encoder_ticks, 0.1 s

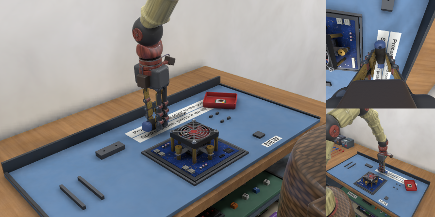R joints -16 34 28 81 -5 35 -92, 639 161 50, 3 -4 -100, 93 38 1, 31. Torso joints 256. Camera -304 622 596, 80 -41 -43, -48 -88 -4
1867,2433,2371,2975,1992,2449,998,31,256

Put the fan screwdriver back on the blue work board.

1879,2451,2372,2965,2050,2445,945,22,256
